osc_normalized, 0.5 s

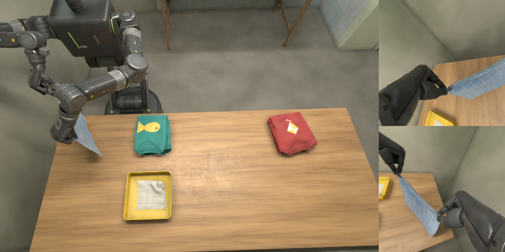R 418 -89 318, 22 30 -93, 81 -59 0, 0, tips 13 40 125, 17 50 125, 6 45 63, -10 43 56, -22 42 51. L 632 36 318, 6 4 -100, -59 81 0, 0, tips 14 -40 126, 16 -53 126, 6 -45 63, -10 -43 56, -22 -42 51. Base. Camera 956 496 1074, -42 1 -91, 4 100 -1

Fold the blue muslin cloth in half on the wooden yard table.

[-0.002, -0.006, 0.000, 0.004, 0.001, 0.000, 0.99, 0.000, 0.000, 0.000, 0.000, 0.000, 0.000, 0.000, 0.000, 0.000, 0.000, 0.000, 0.000, 0.000, 0.000, 0.000, -0.002, -0.006, -0.001, 0.004, 0.001, 0.000, 1.00, 0.000, 0.000, 0.000, 0.000, 0.000, 0.000, 0.000, 0.000, 0.000, 0.000, 0.000, 0.000, 0.000, 0.000, 0.000, -0.024, 0.227, -0.146]
